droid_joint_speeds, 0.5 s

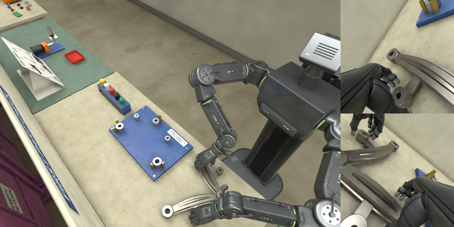R joints 106 17 -131 117 50 -68 126, 475 -54 29, 0 0 -100, 98 -19 0, 56, tips 13 5 105, 18 73 106, 3 74 105, -10 74 102, -23 75 92. L joints 68 33 -76 81 59 -53 21, 630 106 30, 0 0 -100, -88 48 0, 52, tips 13 -7 105, 18 -72 105, 3 -72 105, -10 -72 102, -23 -74 92. Torso joints 713. Base. Camera 861 238 991, -34 -54 -77, -84 55 -1

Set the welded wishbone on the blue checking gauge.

[-0.05, -0.02, -0.02, -0.03, -0.05, 0.01, 0.03, 0.30, 0.000, 0.000, 0.000, 0.000, 0.000, 0.000, 0.000, 0.000, 0.000, 0.000, 0.000, 0.000, 0.000, 0.000, 0.000, -0.04, -0.01, -0.01, -0.03, -0.02, 0.04, -0.01, 0.35, 0.000, 0.000, 0.000, 0.000, 0.000, 0.000, 0.000, 0.000, 0.000, 0.000, 0.000, 0.000, 0.000, 0.000, 0.000, 0.000, 0.000, 0.000, 0.000]
